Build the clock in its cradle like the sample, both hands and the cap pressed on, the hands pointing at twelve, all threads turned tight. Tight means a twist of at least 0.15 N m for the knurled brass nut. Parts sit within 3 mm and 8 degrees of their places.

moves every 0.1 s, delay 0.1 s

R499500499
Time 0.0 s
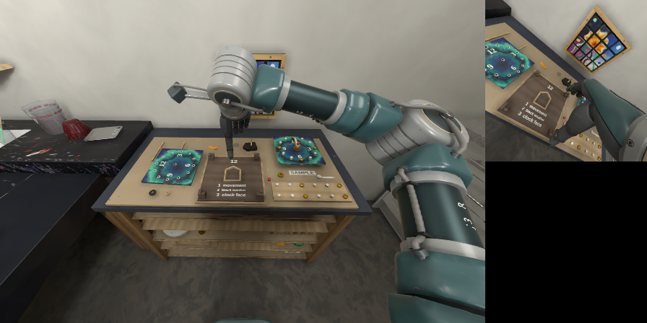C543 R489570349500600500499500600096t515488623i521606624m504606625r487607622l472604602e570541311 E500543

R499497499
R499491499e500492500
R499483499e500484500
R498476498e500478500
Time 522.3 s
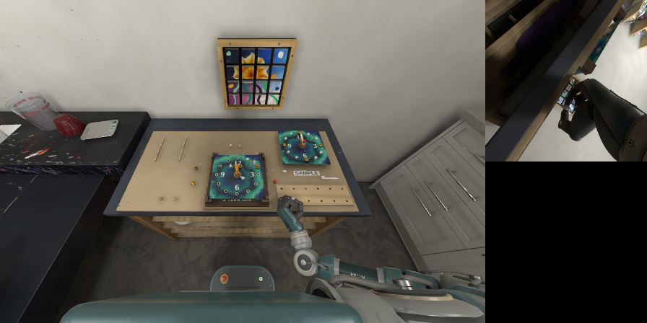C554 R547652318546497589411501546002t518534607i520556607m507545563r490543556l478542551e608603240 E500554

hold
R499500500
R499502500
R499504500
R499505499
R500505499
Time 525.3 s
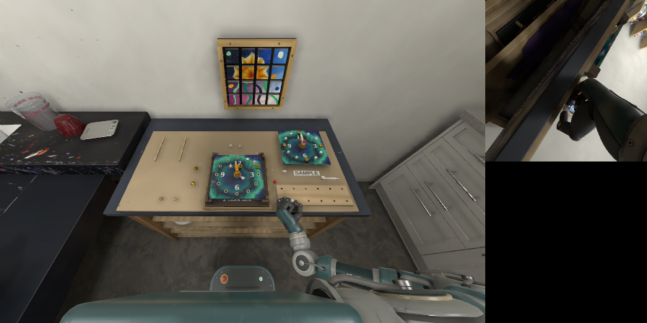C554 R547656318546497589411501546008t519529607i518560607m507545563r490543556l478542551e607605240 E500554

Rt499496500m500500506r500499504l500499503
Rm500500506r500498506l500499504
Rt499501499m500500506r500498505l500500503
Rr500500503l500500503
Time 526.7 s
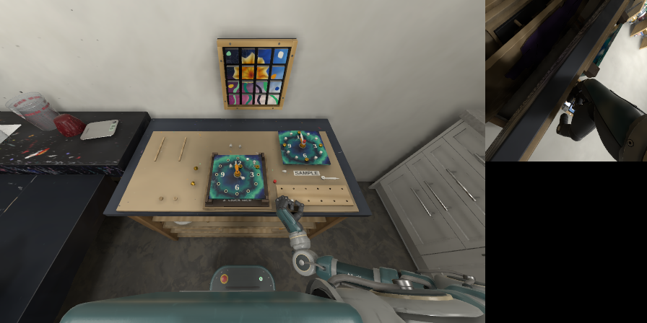C554 R547655319546497589411501546015t517526606i517568607m507544574r490540566l479539559e607604240 E500554

R499487499
R499485499
R499485499
R499488499
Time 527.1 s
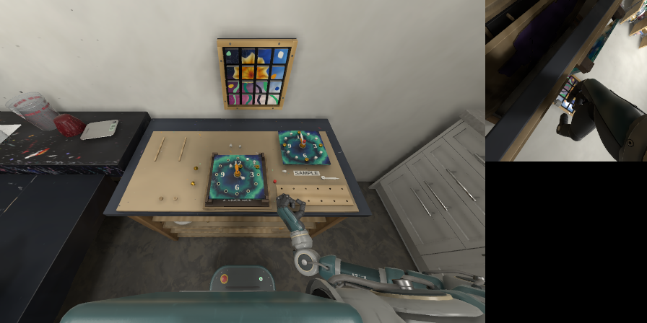C554 R547649318546497589411501546015t517526606i517568607m507544574r490540566l479539559e609601240 E500554

R499491500
R499494500
hold
hold
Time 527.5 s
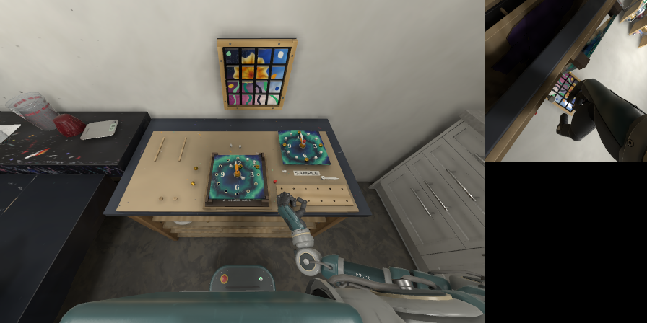C554 R547647318546497588411501547015t517526606i517568607m507544574r490540566l479539559e610600240 E500554

hold
R499500499 B497498500
B489490501
B478481501
B471475502
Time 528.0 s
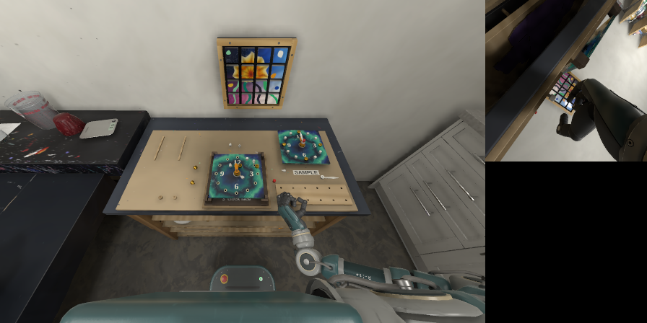C554 R548647318547497588412501547015t517526606i517568607m507544574r490540566l479539559e612600238 E500554

B473478501
B485487501
hold
hold
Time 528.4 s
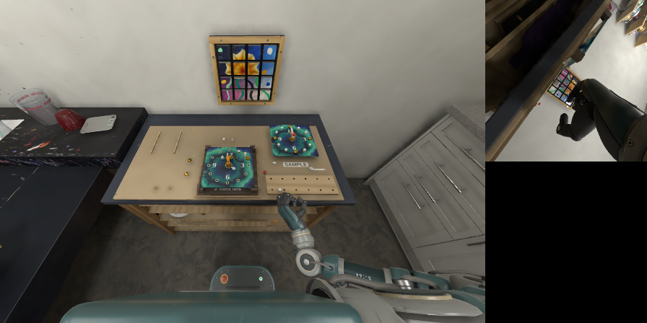C553 R546647319546497589411501546015t517526606i517568607m507544574r490540566l479539559e608600242 E500554

hold
hold
hold
hold
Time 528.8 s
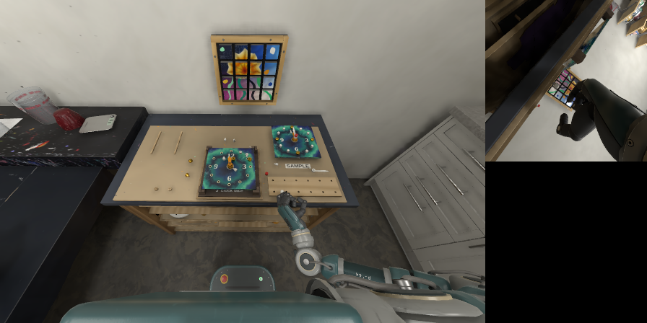C554 R547647318547497588412501547015t517526606i517568607m507544574r490540566l479539559e610600240 E500554

hold
hold
R497498502497502502500
R496495505494503505500
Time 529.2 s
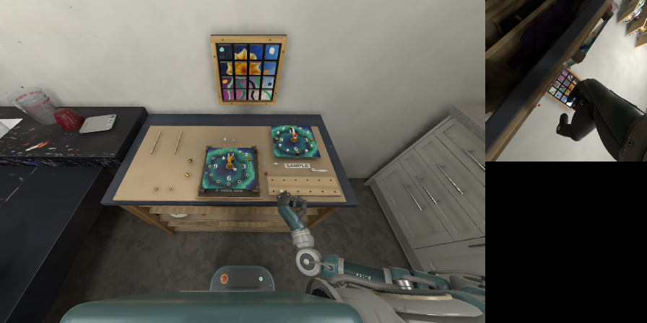C554 R547647318547497588412501547015t517526606i517568607m507544574r490540566l479539559e610600240 E500554

R494493508491505507500
R493492509489506509500
R492491511488506510500
R492491511487506510500
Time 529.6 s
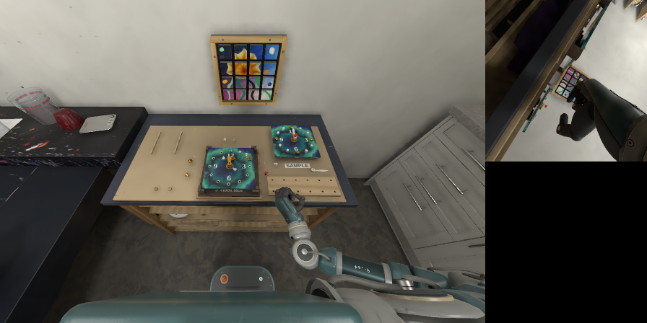C554 R545645322553517583416498554015t517526606i517568607m507544574r490540566l479539559e610600242 E500554

R492491512487507511500
R492490512487508511500
R492490512487507511500
R493491512486507511500
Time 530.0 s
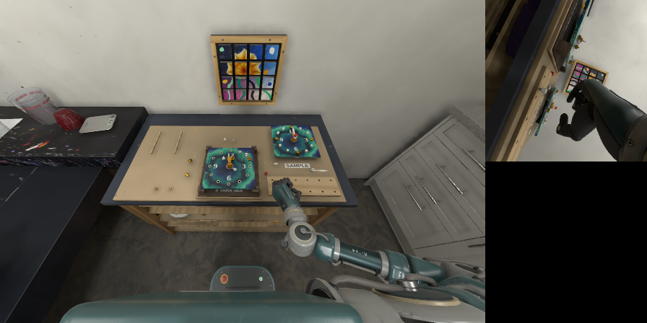C554 R542642327556540572422497563015t517526606i517568607m507544574r490540566l479539559e608602246 E500554

R493491512486507511500
R493491512486507511500
R493491511487507511500
R494492510487507511500
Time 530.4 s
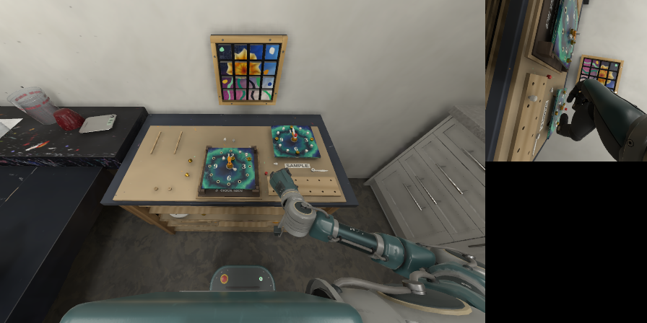C554 R540639331555559558429498570015t517526606i517568607m507544574r490540566l479539559e606603252 E500554

R494494506488507512500
R496496502490508513500
R498498498491509514500
R499499495492509514500
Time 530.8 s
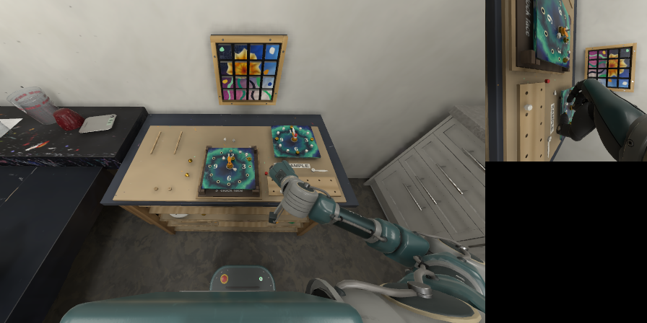C554 R538638333549577542437498578015t517526606i517568607m507544574r490540566l479539559e604604257 E500554

R499500494492509514500
R499500494492509514500
R500500495493510514500
R500500495493510514500e506493496
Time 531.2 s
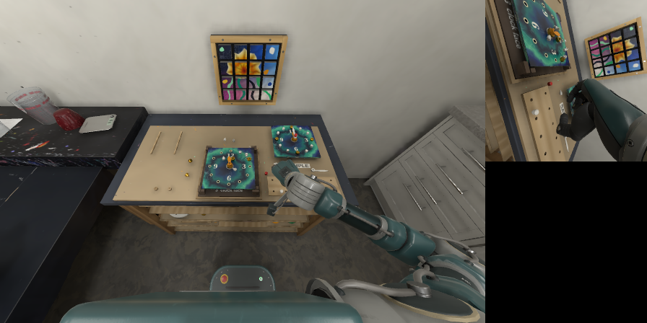C554 R538639330534591525450495586015t517526606i517568607m507544574r490540566l479539559e605603256 E500554

R500500495492509514500
R500500495492509514500
R500501495493509514500
R500501495493509513500
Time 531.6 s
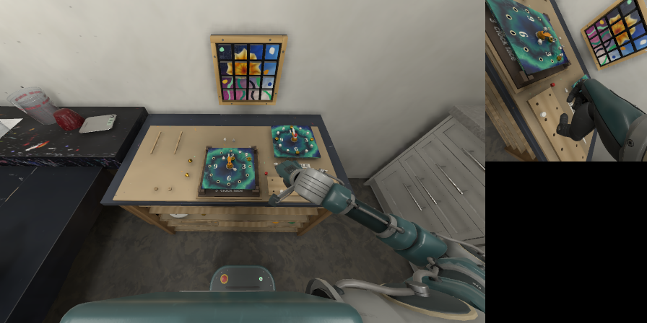C554 R537640328517598511463496593015t517526606i517568607m507544574r490540566l479539559e607601254 E500554

R500500495494507512500
R499501495494506510500
R500501496496505508500
R500500498497504506500
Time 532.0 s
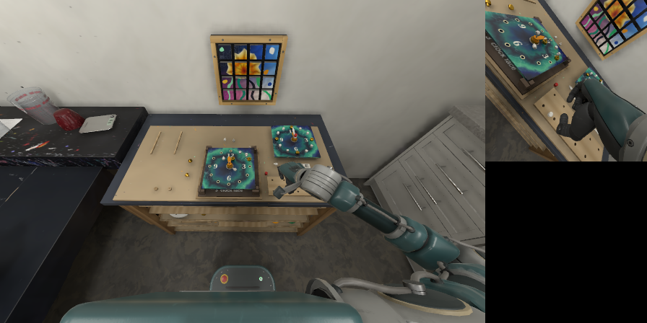C554 R537640326504600502471499596015t517526606i517568607m507544574r490540566l479539559e609599252 E500554

hold
R498499499499501501500
hold
hold
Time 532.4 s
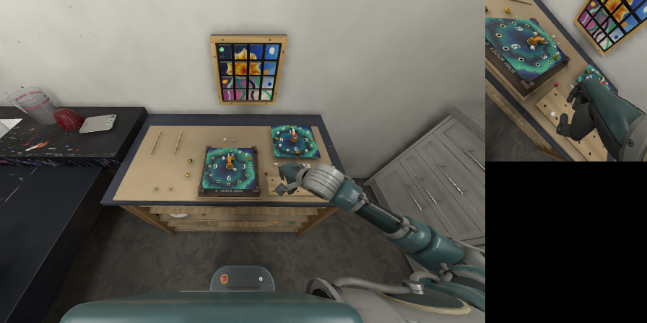C554 R537640326500600500474500597015t517526606i517568607m507544574r490540566l479539559e609599251 E500554

Ri500501501
Rt500497504i499504506m499500504
Rt501488514i500516516m498504523
Rt500475517i501529516m498528544
Rt500471512i505530508m501552543
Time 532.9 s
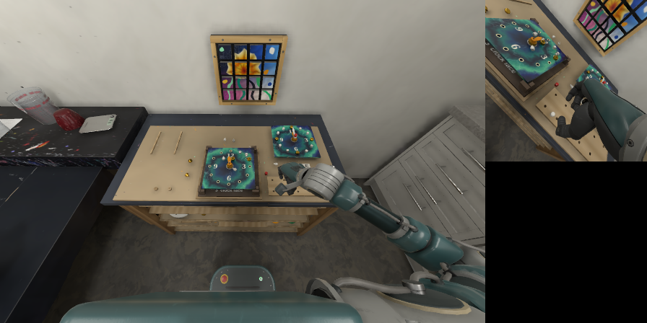C554 R537640326500600500474500597030t518518617i517581621m504544590r490540566l479539559e609599252 E500554

Rt499475503i503517501m502551525
Rt498487499i505507499m501535506
Rt498494499m500517500
hold
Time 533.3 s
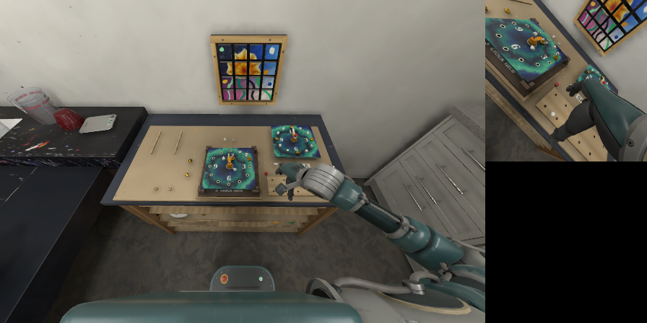C554 R537640326500600500474500597096t516489623i522605624m506602626r490540566l479539559e609599252 E500554

R499500499t499504501i501498501m500496500
R499501499500501500500t500510501i500492501m500489500
R500503499500502500500t500513501i500487501m500488500
R499504499500503500500t500512500m500488500
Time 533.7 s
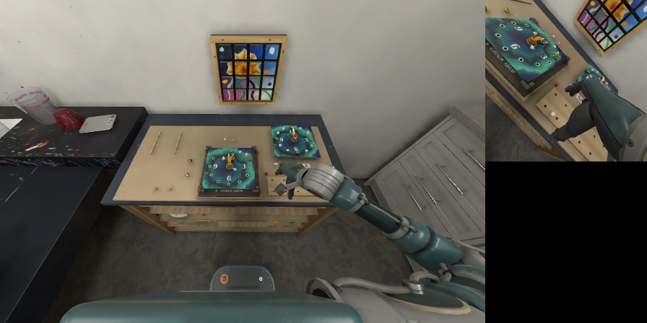C554 R537640326500600500475500597087t515496625i524599626m506598625r490540566l479539559e609599252 E500554

R499505499500504500500t499511500i500495498m500488500
R499505499500504500500t500512500i500493499m500488500
R499505499500504500500t500513500i500489500m500488500
R499505499500504500500t500511500i500488500m500488500
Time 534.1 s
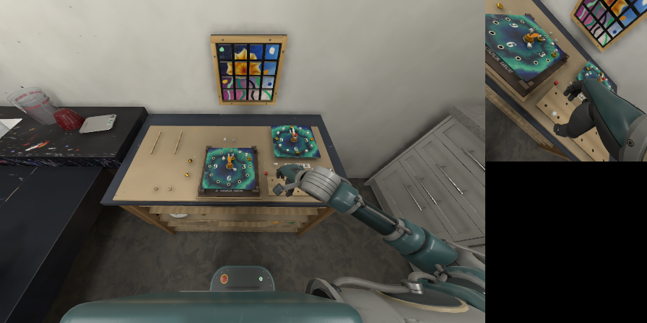C554 R537643326500600500481500598055t515513625i524585625m506580626r490540566l479539559e608601251 E500554

R499506500500504500500t500510500i500488500m500488500
R499507500501505500500t500509500i500488500m500495500
R499507500501505499500t500499500i500499500
R499506499500505500500t500504499i500498500m500496499r500500499l500500499
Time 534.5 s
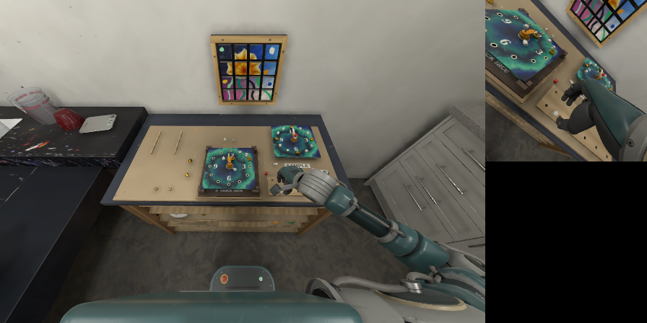C554 R537645326500600500487500599033t515523625i524572625m506571626r490540566l479539559e607603250 E500554

R499506499500504500500t500501500i500497500m500497500r499500500l500500501
R499505499500504500500t500503500i500497500m500499500l501500500
R499505499500504500500t501508499i500495499m500497499r500500498l500500499
R499505500500504500500t500501500i500499500m500499500r501500500l501500500
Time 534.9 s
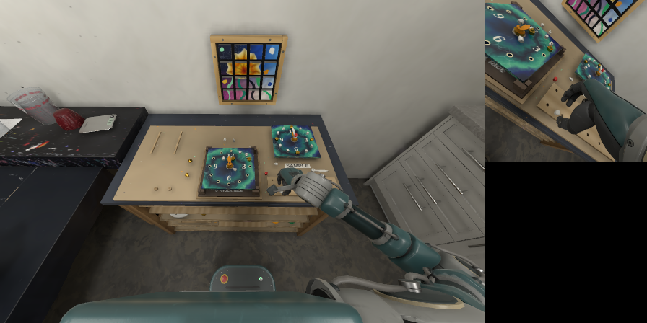C554 R537648326500600500493500600030t515525624i524571625m506568625r490540566l479539560e605606250 E500554

R499505500500504500500t500504499i500497499m500498499r500500499l500500499
R499504499500503499500t499497500i500500501m500502500r500500501l500500501
R499503499500503499500
R500503499500503500500t500497501m500502501
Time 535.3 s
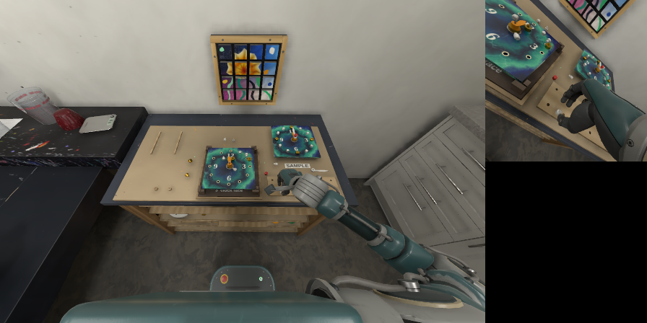C554 R537650326500600500497500600026t515527624i524568625m506567625r490540565l479539559e603608249 E500554

R500503499
Ri500500499
hold
hold
hold
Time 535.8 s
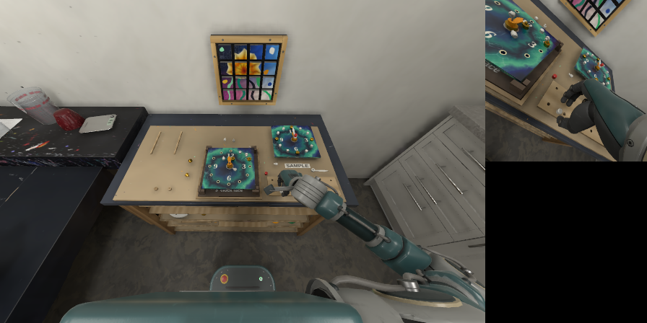C554 R537651326500600500500500600028t515525625i524569625m506569625r490540566l479539560e603609249 E500554

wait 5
R499505500501501500500t500504500i500496501m500496500
R499511500
R499512499t500502500i499500500m500499500
R499509499t500507499i500498499m500497499r500500499l500500499
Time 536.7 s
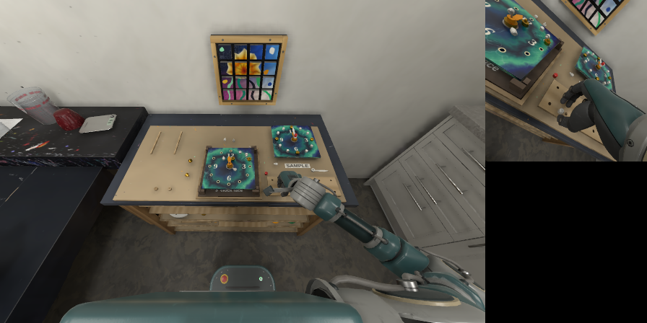C554 R537654326500600500501500600022t515528625i524565626m506565625r490540566l479539560e602610248 E500554

R499505499t500501500m500499500r500500501l501500500
hold
hold
hold
hold
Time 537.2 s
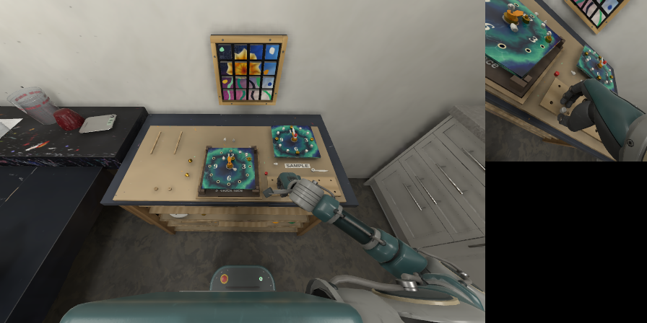C554 R537656326500600500501500600019t515530625i524564625m506564625r490540567l479539560e602610247 E500554

Rt500505500i500496501m500495500r500500499
hold
Rt500505500i500495500m500495500
Rt500505500i500493500m500495500
R499499499500500499500t500505500i500493500m500495500
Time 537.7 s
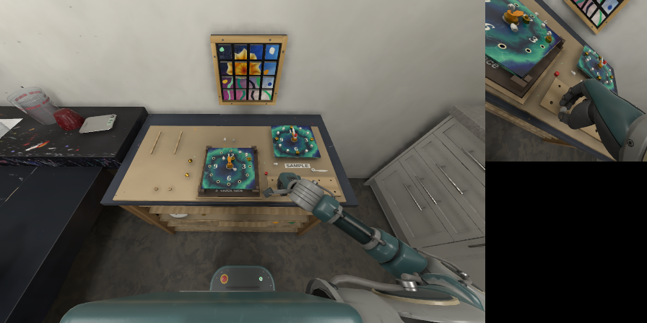C554 R537656326500600500501500600008t515535625i524558626m506558626r490540566l479539560e602610247 E500554

Rt500501500i500493500m500497500
R499500499t500505498i499497498m500498498
Rt501513495i498495497m500495497r500500498l500500498
Rt502518494i498495497m500494497r500500497l500500497
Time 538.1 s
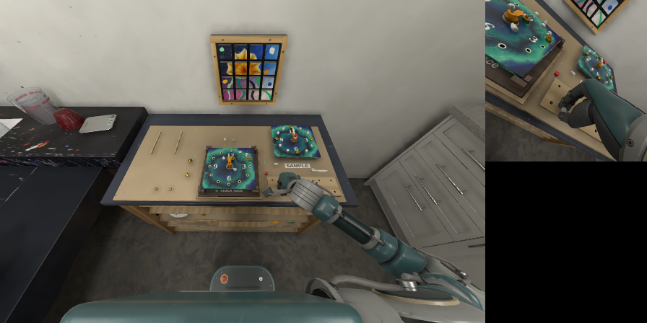C554 R538656326500600500501500600004t515536625i524555626m506557625r490540565l479539559e602611247 E500554

Rt502513496r500500497
Rr500500497l501500497
Rt501512496r500500497
R499498499r500500497l501501498
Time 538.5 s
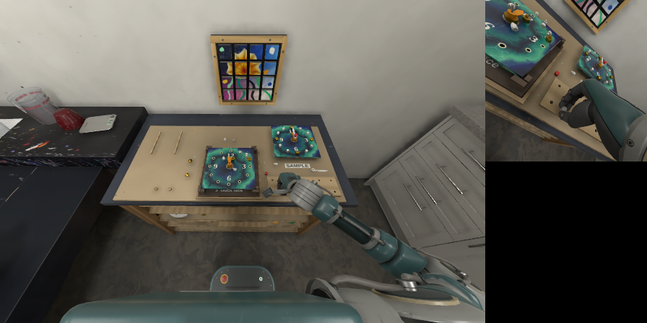C554 R538656326500600500501500600004t515537624i524555626m506557625r490540561l479539555e601611247 E500554

R499496499t501513496r500500497l500500498
R499492500t501513495l500500498
R499489500t501514495i498493497r500501497l500500498
R504489500m499493496
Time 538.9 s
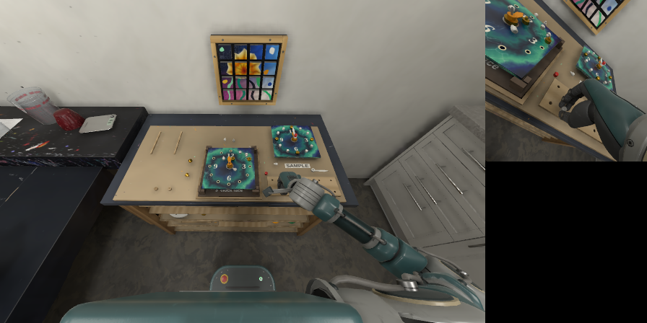C554 R537653326500600500501500600004t515537624i524556626m506557625r491540558l479540553e602610248 E500554

R512493500l500501499
R523496500t502514495r499501499
R532498500t502515495m500493497l500501499e525468489
R542498501r499501499l500501499
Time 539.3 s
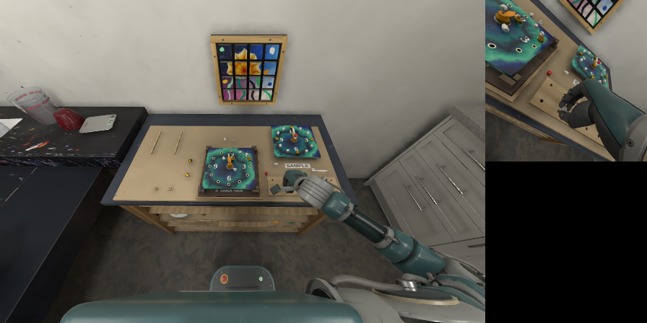C554 R544651327500600500501500600003t515538624i523556625m505556625r490541557l479540552e606606247 E500554

R550499502
R553499501
R552499501
R546500501
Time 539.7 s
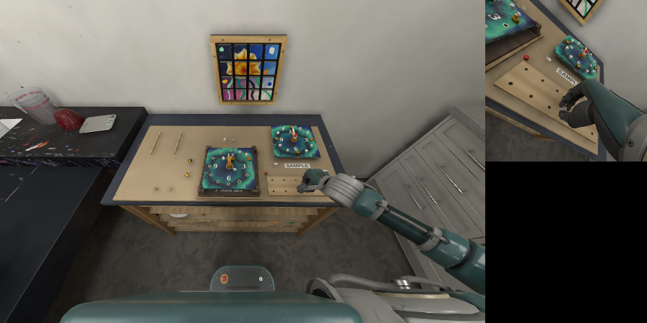C554 R565651327500600500501500600003t515538624i523556625m506557625r490542556l478541551e616587241 E500554

R539502502
R529503501
R520503500
R512502499
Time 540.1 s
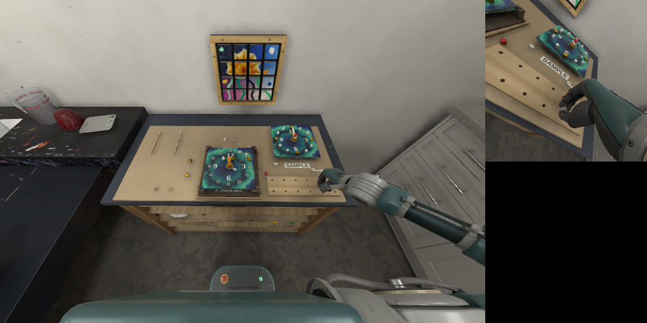C554 R580652328500600500501500600003t515538624i523556625m506557625r490542556l478541551e621571239 E500554

Rt501515494i499492497r500501500
hold
hold
Rt500514495m500491496
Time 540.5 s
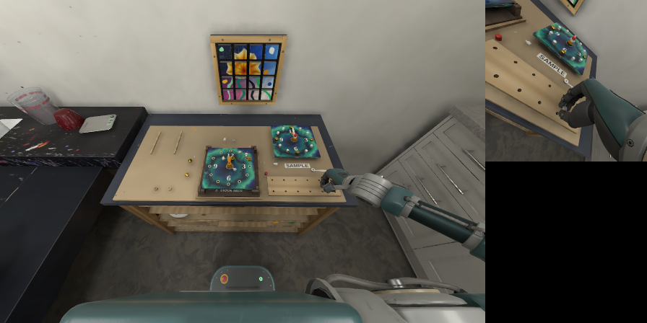C554 R582652328500600500501500600002t516539624i524555625m506557625r490543556l478541551e622568239 E500554

hold
Rt500515495
hold
hold
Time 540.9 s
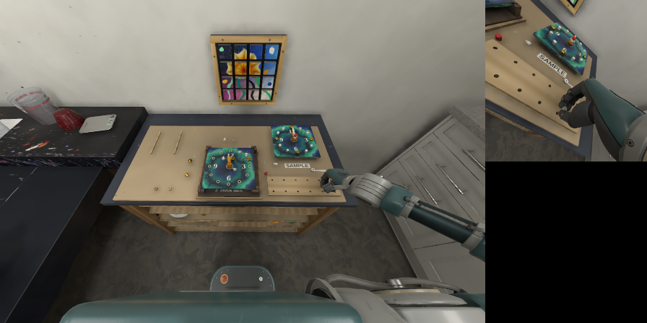C554 R582652328501600500501500600002t515538624i524555625m506557625r490543556l478541551e622569239 E500554

R498501498
R497502496
R498504496
R499504498
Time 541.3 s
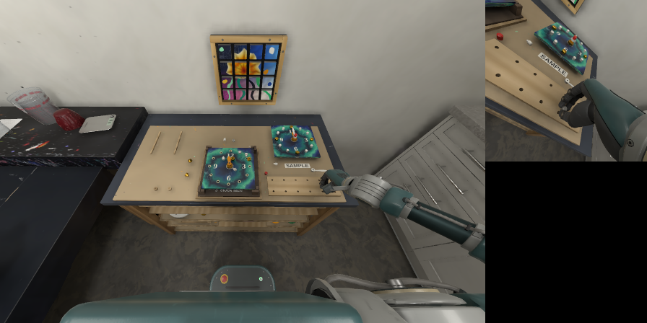C554 R582653327500600500501500600002t515539624i524555625m506557625r490543556l478541551e622569239 E500554

R499505499
R499504499
R499504499
R499504499
